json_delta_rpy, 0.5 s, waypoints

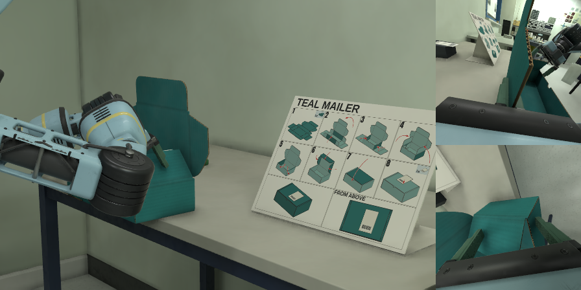R 532 -58 873, 53 28 -80, -83 -3 -56, 110. L 617 180 914, 22 -97 -14, -98 -22 -3, 3. Base. Camera -49 -1476 1235, 47 86 -18, 88 -48 -1

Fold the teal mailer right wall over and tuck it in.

{"right": {"position": {"x": -1.1, "y": 23.9, "z": -27.6}, "rotation": {"roll": -9.8, "pitch": 0.0, "yaw": 0.6}}, "left": {"position": {"x": -0.4, "y": -5.3, "z": -14.7}, "rotation": {"roll": 1.0, "pitch": 1.7, "yaw": -0.3}, "grip": 0.00}}
